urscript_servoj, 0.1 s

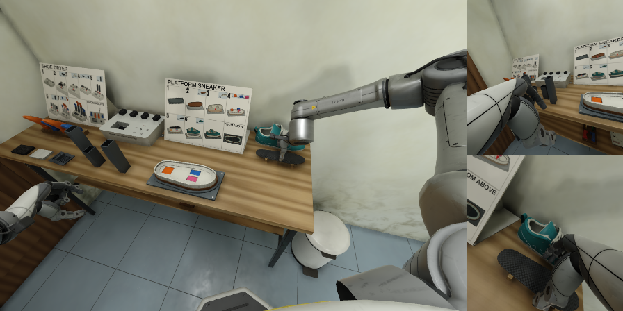R joints 83 68 -108 97 -132 45 -80, 644 -354 51, 4 8 -100, 91 -42 0, 76, tips 11 5 134, 25 98 136, 6 97 135, -12 98 131. L joints 49 105 -96 138 -26 -36 146, 481 350 171, 32 -34 -89, -94 -25 -24, 31, tips 13 -18 134, 16 -84 135, 7 -47 80, -11 -43 71. Torso joints 712. Base. Camera 132 -17 631, 67 -16 -73, -23 -97 0
servoj([1.4446, 1.1879, -1.8820, 1.6905, -2.2976, 0.7908, -1.3952]) # right
rq_move(69) # right
set_thumb([0.011, 0.005, 0.134]) # right
set_index([0.025, 0.098, 0.136]) # right
set_middle([0.006, 0.097, 0.135]) # right
set_ring([-0.012, 0.098, 0.131]) # right
servoj([0.8504, 1.8257, -1.6714, 2.4005, -0.4510, -0.6344, 2.5480]) # left
rq_move(178) # left
set_thumb([0.013, -0.018, 0.134]) # left
set_index([0.016, -0.084, 0.135]) # left
set_middle([0.007, -0.047, 0.080]) # left
set_ring([-0.011, -0.043, 0.071]) # left
set_torso([0.712])
set_base([0.000, 0.000, 0.0000])

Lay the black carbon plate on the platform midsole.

servoj([1.4099, 1.1657, -1.8751, 1.6753, -2.3363, 0.7863, -1.3638]) # right
rq_move(68) # right
set_thumb([0.011, 0.004, 0.134]) # right
set_index([0.025, 0.097, 0.135]) # right
rq_move(177) # left
set_ring([-0.011, -0.044, 0.071]) # left
